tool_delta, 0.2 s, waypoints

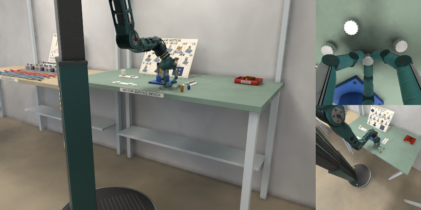R 55 296 1530, 0 100 0, -99 0 10, 16, tips 0 -17 151, 14 8 151, -14 8 151. Base. Camera 1166, 0 26 96, 100 0 0

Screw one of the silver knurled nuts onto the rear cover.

R500500499500500500484t500511495i486492492m514493492 B500500500
